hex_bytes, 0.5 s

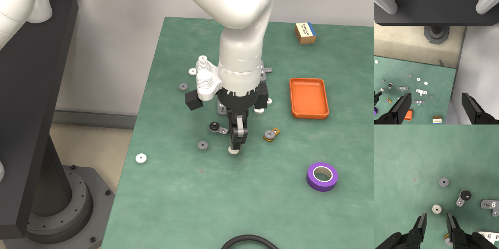R 76 671 582, 1 100 0, -4 0 100, 37. L -114 407 950, 0 100 0, -3 0 100, 85. Camera 730, -2 74 67, 100 3 0

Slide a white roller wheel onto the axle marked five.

80480C9647FF7FD81D924800800800800800800000
